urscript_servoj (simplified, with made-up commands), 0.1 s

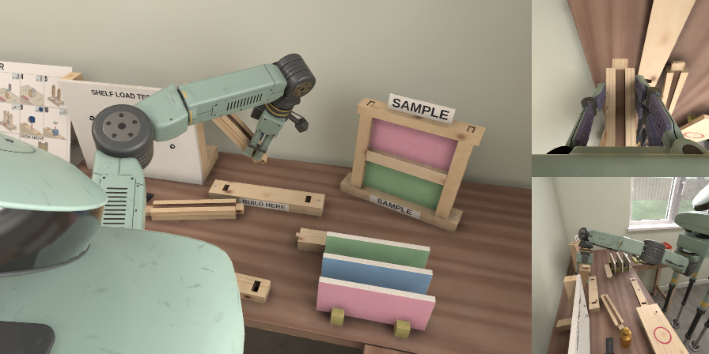R joints -18 119 97 76 88 100 41, 835 -126 144, 29 38 -88, -96 14 -25, 43. Torso joints 602. Base. Camera -24 -234 708, 79 8 -61, 9 -100 -2
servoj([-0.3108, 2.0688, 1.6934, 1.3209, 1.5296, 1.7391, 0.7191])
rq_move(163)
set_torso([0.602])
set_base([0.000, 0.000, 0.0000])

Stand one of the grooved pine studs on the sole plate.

servoj([-0.2889, 2.0738, 1.7439, 1.3296, 1.5751, 1.8603, 0.7603])
rq_move(183)
set_torso([0.601])
